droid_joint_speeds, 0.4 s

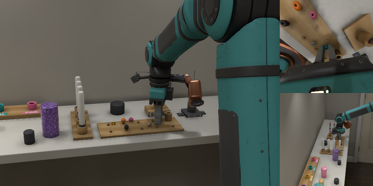R joints -2 12 104 0 64 112, 745 17 781, 0 0 -100, 94 -35 0, 14. Camera -273 253 1256, 93 -16 -34, -16 -99 2

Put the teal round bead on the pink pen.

[0.00, -0.02, -0.05, 0.00, 0.07, 0.00, 1.00]
